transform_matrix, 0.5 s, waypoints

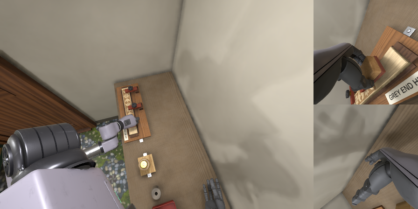R 356 -171 1002, 60 80 -8, 33 -34 -88, 96, tips 15 -12 123, 26 105 124, 5 106 125, -16 106 122, -40 102 103. L 242 368 866, 23 47 -85, -91 42 0, 44, tips 14 -15 124, 23 -74 125, 5 -74 125, -12 -43 56, -28 -40 50. Base. Head 50 63. Camera 200 48 1651, 29 35 -89, 77 -64 0
right matrix: 0.729 0.328 0.600 0.356 -0.501 -0.341 0.795 -0.171 0.466 -0.881 -0.084 1.002; gripper: 0.096; thumb: 0.015 -0.012 0.123; index: 0.026 0.105 0.124; middle: 0.005 0.106 0.125; ring: -0.016 0.106 0.122; little: -0.040 0.102 0.103
left matrix: -0.357 -0.907 0.225 0.242 -0.773 0.422 0.474 0.368 -0.525 -0.005 -0.851 0.866; gripper: 0.044; thumb: 0.014 -0.015 0.124; index: 0.023 -0.074 0.125; middle: 0.005 -0.074 0.125; ring: -0.012 -0.043 0.056; little: -0.028 -0.040 0.050
base: 0.000 0.000 0.000
head: 0.872 1.100

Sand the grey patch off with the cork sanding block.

right matrix: 0.729 0.328 0.600 0.356 -0.501 -0.341 0.795 -0.171 0.466 -0.881 -0.084 1.001
left matrix: -0.322 -0.925 0.203 0.339 -0.783 0.380 0.491 0.408 -0.532 -0.001 -0.847 0.900; gripper: 0.029; thumb: 0.018 -0.052 0.114; index: 0.021 -0.056 0.121; middle: 0.005 -0.057 0.119; ring: -0.012 -0.042 0.056; little: -0.027 -0.040 0.051
